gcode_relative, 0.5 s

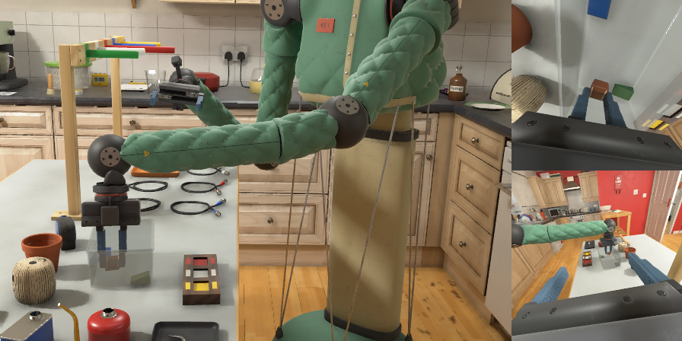R 578 -244 292, 77 62 -15, 63 -77 11, 110. L 998 0 47, 15 15 -98, -73 68 0, 26. Camera 1693 887 529, -77 -59 -26, -61 79 2

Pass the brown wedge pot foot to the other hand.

T1 G91 G1 X18.1 Y52.7 Z-8.6 A1.8 B3.2 C1.3 S90.0
T2 G91 G1 X-3.9 Y15.6 Z74.1 A-6.2 B-6.4 C0.3 S0.0
